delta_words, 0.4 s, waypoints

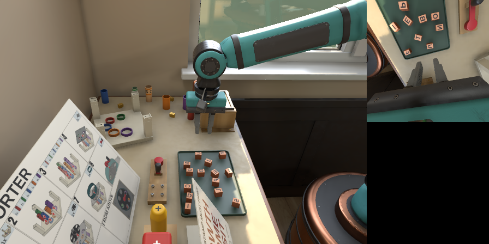R 75 469 655, 1 100 1, -100 1 -1, 27. Camera 572, 2 56 83, 100 -3 0

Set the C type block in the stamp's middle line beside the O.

R left 46 down 40 near 149 tipnear 1 cw 2
